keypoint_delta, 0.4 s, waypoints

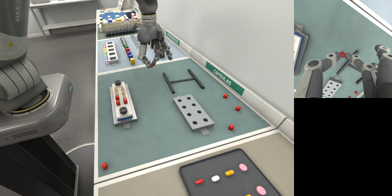R 1 317 630, 1 100 0, 75 -1 66, 9, tips 0 -18 175, 30 97 176, 0 14 178, -30 100 174. Base. Camera 407, -4 65 76, 100 6 0

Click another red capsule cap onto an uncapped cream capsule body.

R453500419508500503491501495t500509497i500497501m500487495r500496502 B500500500
